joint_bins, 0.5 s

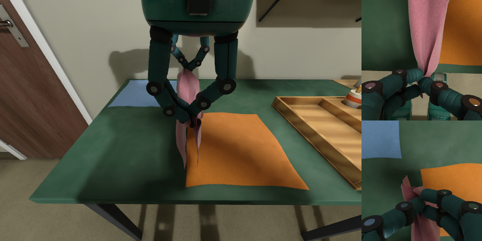R joints 83 19 -49 62 -113 103 -36, 541 -19 172, 0 -1 -100, -4 -100 1, 0, tips 0 -5 143, 12 7 145, -12 6 145. L joints 84 29 -65 110 -97 99 4, 339 -11 172, 0 1 -100, -3 -100 -1, 0, tips 0 5 142, 12 -6 144, -12 -8 145. Torso joints 487. Base. Head 0 40. Camera 193 1 273, 76 0 -64, 0 -100 0

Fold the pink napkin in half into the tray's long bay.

128 128 128 129 128 128 129 0 128 128 128 128 128 128 128 128 128 128 128 128 129 128 128 128 0 128 128 128 128 128 128 128 128 128 128 130 61 128 128 128
